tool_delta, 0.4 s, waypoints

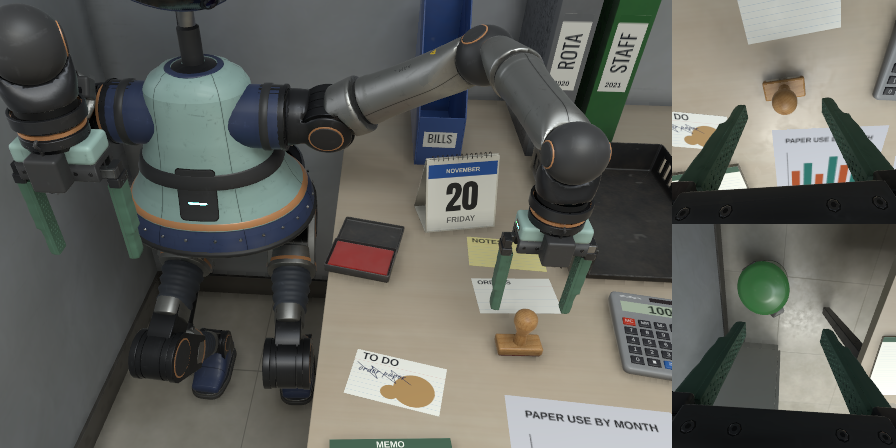R -272 407 476, 0 100 0, 100 0 -8, 80. L 259 540 514, 1 100 0, 100 -1 -8, 80. Camera 636, 0 62 78, 100 0 0

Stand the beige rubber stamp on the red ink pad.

R500500501 L496500527501501500500
